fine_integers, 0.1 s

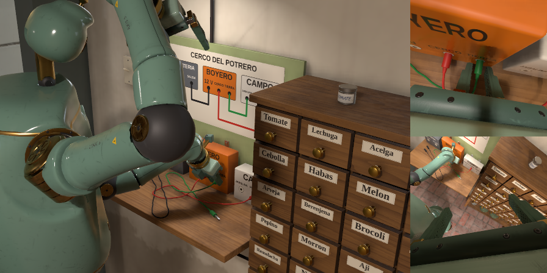R 294 -172 616, 54 42 -73, 84 -36 41, 110. L 553 323 55, 52 30 -80, 48 -88 -2, 24. Base. Camera 34 -1157 849, 29 88 -37, 95 -31 1
29362,-17239,61598,-23134,-17746,-11456,11000,55315,32265,5474,-27397,-6914,-9130,2423,0,0,0

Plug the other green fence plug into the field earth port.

29348,-17247,61600,-23133,-17746,-11458,11000,54588,31793,6546,-27554,-6569,-9184,2423,2,0,0
